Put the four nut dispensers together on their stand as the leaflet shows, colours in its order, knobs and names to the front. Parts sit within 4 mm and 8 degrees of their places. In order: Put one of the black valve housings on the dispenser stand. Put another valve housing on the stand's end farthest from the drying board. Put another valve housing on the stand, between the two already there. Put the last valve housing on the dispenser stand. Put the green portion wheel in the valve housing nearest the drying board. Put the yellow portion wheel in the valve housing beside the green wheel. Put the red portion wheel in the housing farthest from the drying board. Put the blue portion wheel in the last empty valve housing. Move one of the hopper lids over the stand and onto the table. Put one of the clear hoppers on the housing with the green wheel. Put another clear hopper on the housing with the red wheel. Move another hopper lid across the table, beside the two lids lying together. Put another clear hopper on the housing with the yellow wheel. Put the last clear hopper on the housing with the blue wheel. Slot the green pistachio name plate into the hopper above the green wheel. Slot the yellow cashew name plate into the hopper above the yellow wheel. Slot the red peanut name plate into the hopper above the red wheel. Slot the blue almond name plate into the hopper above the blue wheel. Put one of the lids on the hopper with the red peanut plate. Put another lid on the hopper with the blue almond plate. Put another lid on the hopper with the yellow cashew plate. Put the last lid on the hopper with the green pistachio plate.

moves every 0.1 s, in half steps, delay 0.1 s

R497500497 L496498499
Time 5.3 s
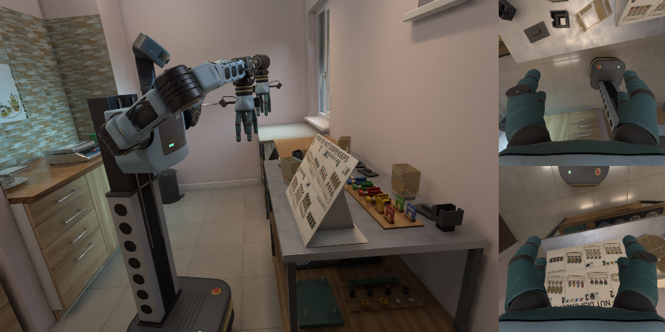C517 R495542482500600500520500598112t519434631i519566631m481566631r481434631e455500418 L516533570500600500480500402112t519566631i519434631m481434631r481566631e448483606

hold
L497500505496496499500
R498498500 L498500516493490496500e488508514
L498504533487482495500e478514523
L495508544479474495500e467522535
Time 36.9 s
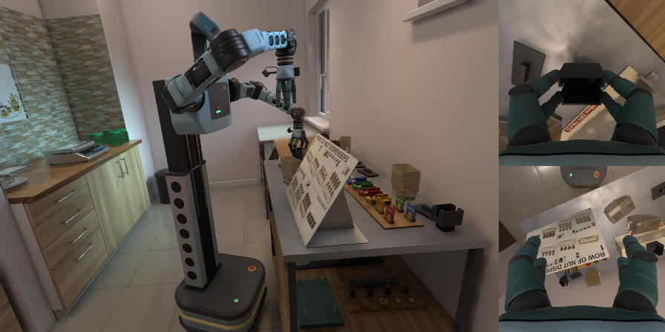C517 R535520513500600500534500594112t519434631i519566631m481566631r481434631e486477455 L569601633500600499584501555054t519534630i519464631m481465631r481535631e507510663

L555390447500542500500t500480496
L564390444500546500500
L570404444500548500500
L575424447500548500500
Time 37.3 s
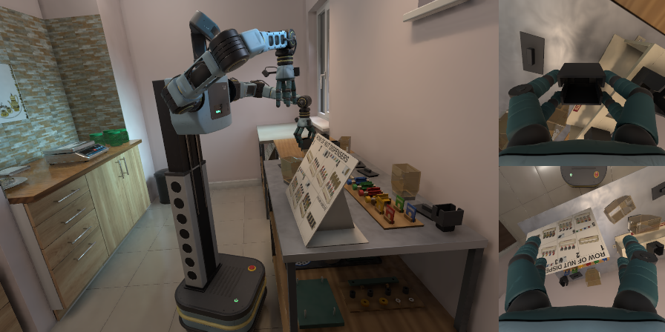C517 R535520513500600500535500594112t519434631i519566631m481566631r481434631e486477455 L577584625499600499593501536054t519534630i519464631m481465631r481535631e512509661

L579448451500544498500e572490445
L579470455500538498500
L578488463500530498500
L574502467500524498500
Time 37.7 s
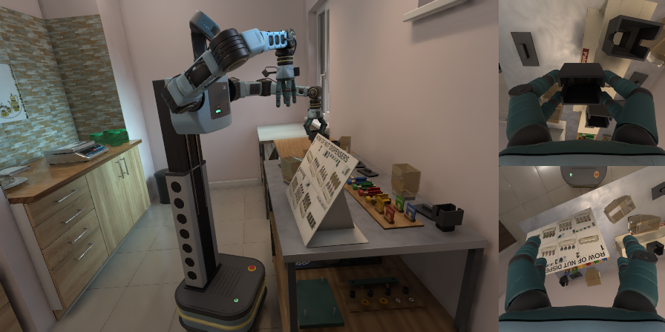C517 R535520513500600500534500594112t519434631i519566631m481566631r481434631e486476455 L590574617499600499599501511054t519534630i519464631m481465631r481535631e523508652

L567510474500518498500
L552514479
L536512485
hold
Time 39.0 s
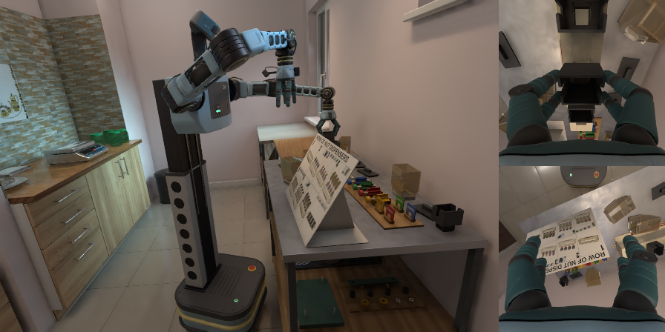C517 R535520513500600500535500594112t519434631i519566631m481566631r481434631e486476455 L605576612500600500600500499054t519534630i519464631m481465631r481535631e534509640

L496512500
L496512498
L496512498
L496512498
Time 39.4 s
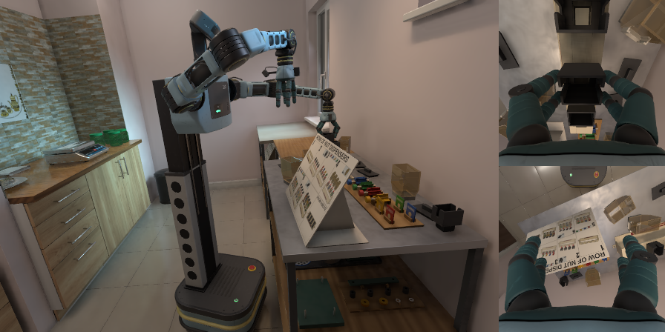C517 R535520513500600500534500594112t519434631i519566631m481566631r481434631e486476455 L605579612499600500600501499054t519534630i519464631m481465631r481535631e534510639

L498512500
L498512500
L496510500
L496510500
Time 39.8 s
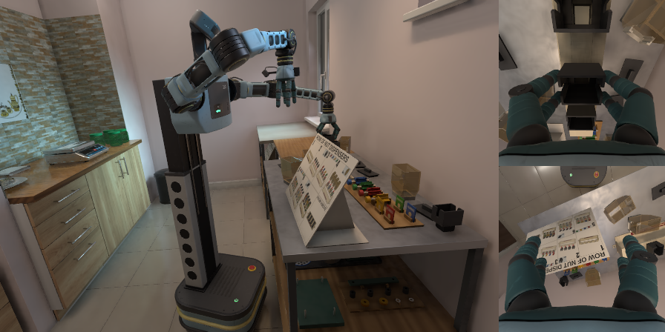C517 R535520513500600500534500594112t519434631i519566631m481566631r481434631e486476455 L605581612499600500600500499054t519534630i519464631m481465631r481535631e534511639

L496510500
L498512500
L498512498
L496510498
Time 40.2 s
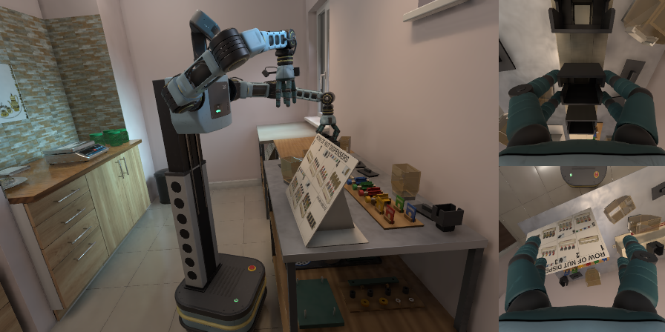C517 R535520513500600500534500594112t519434631i519566631m481566631r481434631e486476455 L605583612499600500600501499054t519534630i519464631m481465631r481535631e534512639

hold
hold
hold
hold
Lt500490498i500516497m500516497r500484497
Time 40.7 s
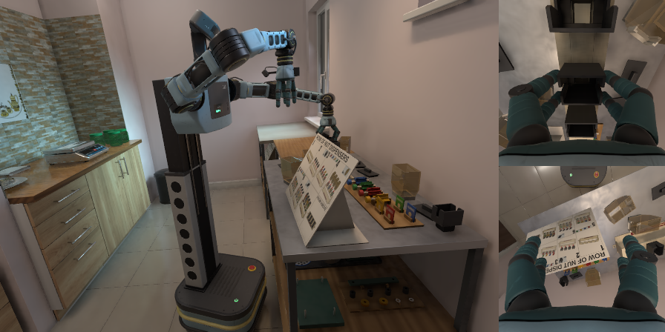C517 R535520513500600500535500594112t519434631i519566631m481566631r481434631e486476455 L605585612499600500600501499055t519535630i519464631m481464631r481535631e534512638

Lt500501500i500501500m500500501r500501500
Lt500502500i500498500m500498500r500502500
Lt500504500i500496500m500496500r500504500
L498500500t500508500i500492500m500492499r500508500
Lt500509501i500492500m500492500r500509500
Lt500505501i500495500m500495500r500506500
Lr500502500
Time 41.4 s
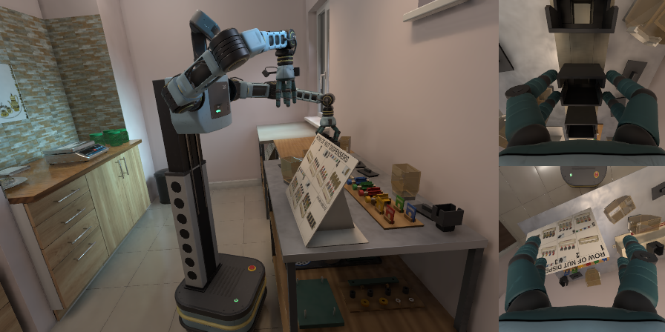C517 R535520513500600500534500594112t519434631i519566631m481566631r481434631e486476455 L605585612499600500600501499069t519543630i519457631m481458631r481542631e534512638

hold
hold
L496488498
L496476498
L496452498
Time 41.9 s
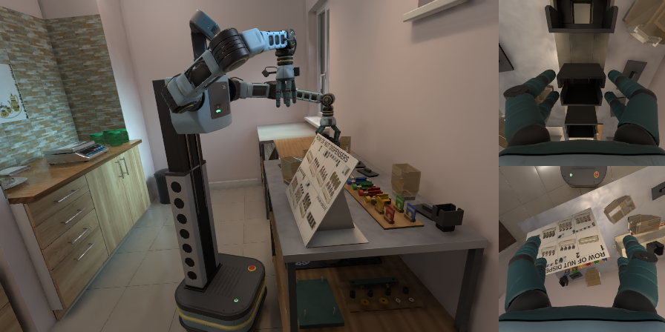C517 R535520513500600500535500594112t519434631i519566631m481566631r481434631e486476455 L605585612500600500600500499073t519544631i519456631m481456631r481545631e534512638

L498432500
L498418500
L498416500
L496430498
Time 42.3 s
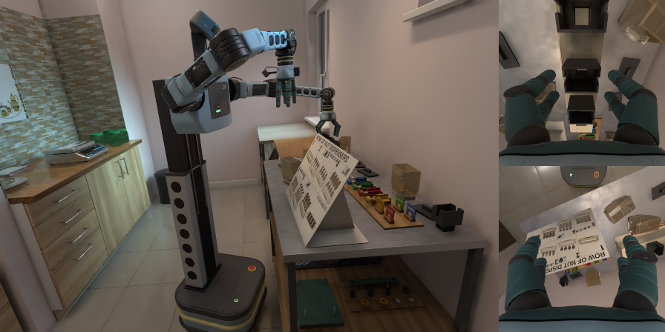C517 R535520513500600500534500594112t519434631i519566631m481566631r481434631e486476455 L605575612500600499600500499073t519544631i519456631m481456631r481545631e534509640

L496452498
L496472500
L498488500500500500500
hold
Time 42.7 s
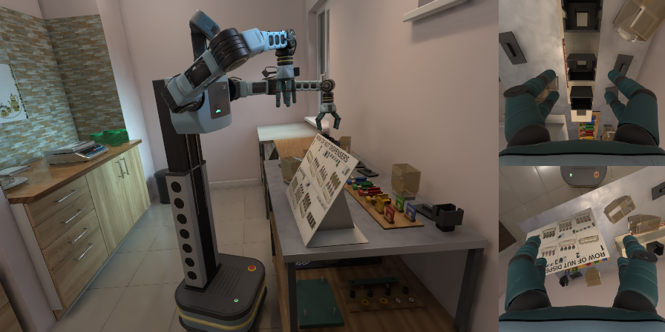C517 R535520513500600500535500594112t519434631i519566631m481566631r481434631e486476455 L605566611500600499600500499073t519544631i519456631m481456631r481545631e533506641

hold
hold
B500499499
B503493492
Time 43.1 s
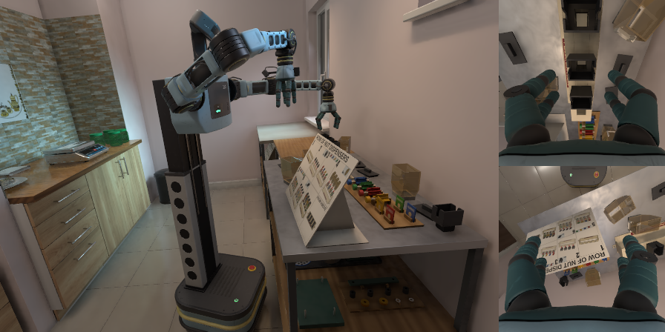C517 R535520513500600500535500594112t519434631i519566631m481566631r481434631e486476455 L605566612500600499600500499073t519544631i519456631m481456631r481545631e533506641

B507482478
L497496492 B511468462
B514456449
B517447439
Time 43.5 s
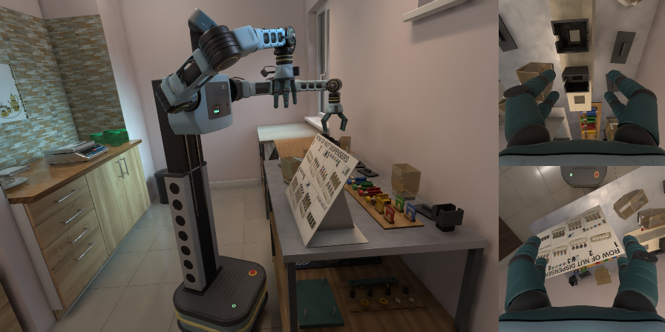C517 R532520497500600499542501591112t519434631i519566631m481566631r481434631e480476444 L609566590500600499600500491073t519544631i519456631m481456631r481545631e538506627

B519442432
B519440429
B519442432
B517447439
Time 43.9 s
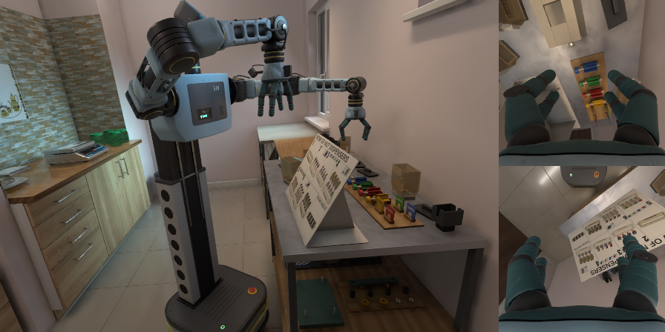C517 R516520453500600500559500581112t519434631i519566631m481566631r481434631e457476414 L610566528500600500596500471073t519544631i519456631m481456631r481545631e549506583

B514456448
B511468461
B507481477
B504492490
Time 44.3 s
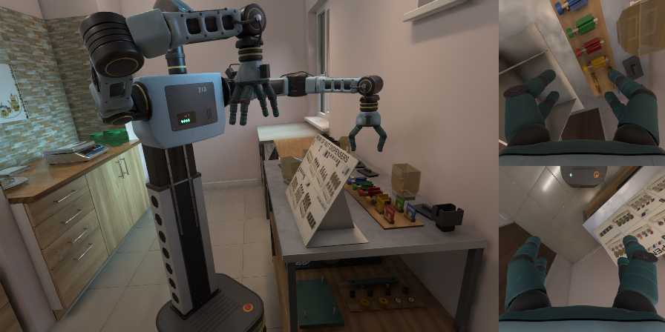C517 R500520425500600501569499572112t519434631i519566631m481566631r481434631e434476393 L604565487500600500591500458073t519544631i519456631m481456631r481545631e551506546

B508496490
B517493479
B528486466
B537481454
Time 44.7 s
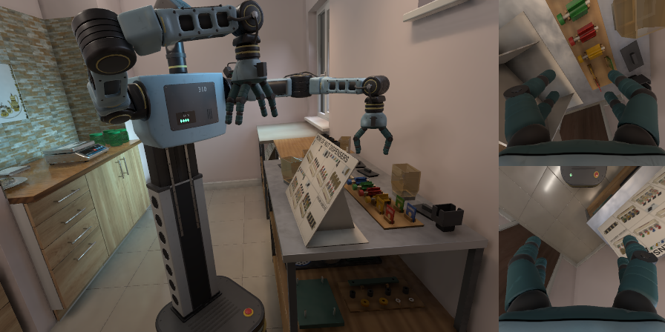C517 R499519420500600499573501569112t519434631i519566631m481566631r481434631e430476388 L606566477499600498589500454073t519544631i519456631m481456631r481545631e553506535

B543477446
B547474440
B549473437
B549473438
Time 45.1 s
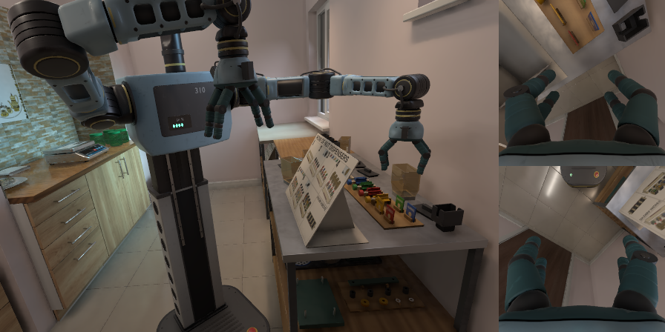C517 R490520386500600500583500556112t519434631i519566631m481566631r481434631e418476370 L604566425499600500580500440073t519544631i519456631m481456631r481545631e563506497

B546475441
B542478447
B535482456
B526486467
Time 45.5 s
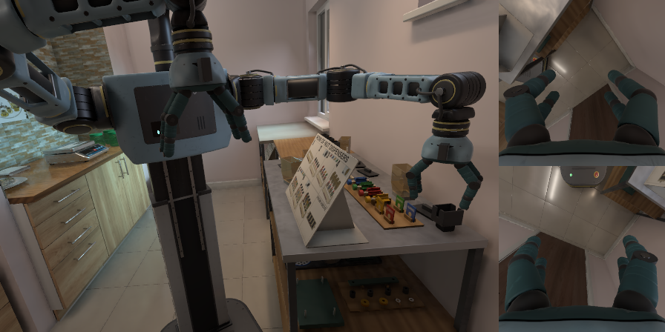C517 R476520357500600500591500541112t519434631i519566631m481566631r481434631e402476353 L596566377499600500569500428073t519544631i519456631m481456631r481545631e566506453

B516492480
hold
hold
hold
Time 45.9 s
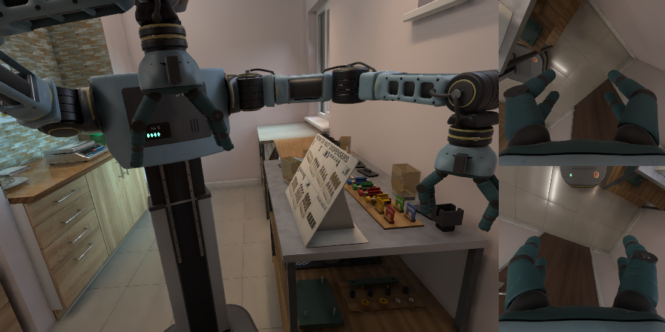C517 R471520350500600500593500537112t519434631i519566631m481566631r481434631e395476347 L591566363500600500566500425073t519544631i519456631m481456631r481545631e566506437

hold
hold
hold
hold
